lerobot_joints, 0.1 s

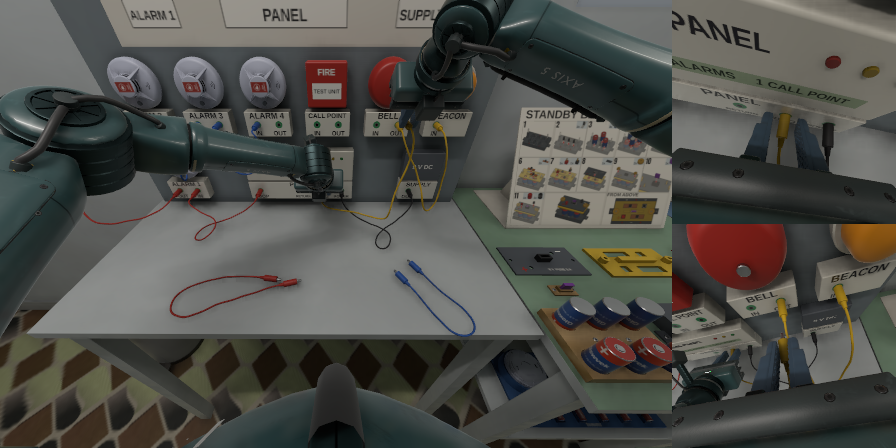R joints 105 35 -79 96 -114 86 59, 591 -141 276, 70 1 -71, 0 -100 0, 12. L joints 105 10 -121 75 -115 52 83, 665 40 69, 70 1 -71, 0 -100 -1, 28. Torso joints 255. Base. Head 0 40. Camera 114 0 412, 77 0 -64, 0 -100 0
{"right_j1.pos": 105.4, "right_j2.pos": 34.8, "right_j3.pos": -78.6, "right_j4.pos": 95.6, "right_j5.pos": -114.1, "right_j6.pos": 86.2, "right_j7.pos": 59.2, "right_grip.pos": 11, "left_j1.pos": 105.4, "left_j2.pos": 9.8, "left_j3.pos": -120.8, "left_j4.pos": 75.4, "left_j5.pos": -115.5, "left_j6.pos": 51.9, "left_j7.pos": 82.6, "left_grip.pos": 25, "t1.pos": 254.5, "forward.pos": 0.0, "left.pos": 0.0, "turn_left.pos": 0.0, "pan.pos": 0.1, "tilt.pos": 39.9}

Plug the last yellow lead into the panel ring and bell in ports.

{"right_j1.pos": 105.3, "right_j2.pos": 33.0, "right_j3.pos": -78.9, "right_j4.pos": 94.1, "right_j5.pos": -114.7, "right_j6.pos": 86.0, "right_j7.pos": 59.6, "right_grip.pos": 0, "left_j1.pos": 107.4, "left_j2.pos": 10.2, "left_j3.pos": -121.7, "left_j4.pos": 78.0, "left_j5.pos": -115.0, "left_j6.pos": 52.2, "left_j7.pos": 84.2, "left_grip.pos": 25, "t1.pos": 254.1, "forward.pos": 0.1, "left.pos": 0.0, "turn_left.pos": 0.0, "pan.pos": 0.1, "tilt.pos": 39.9}
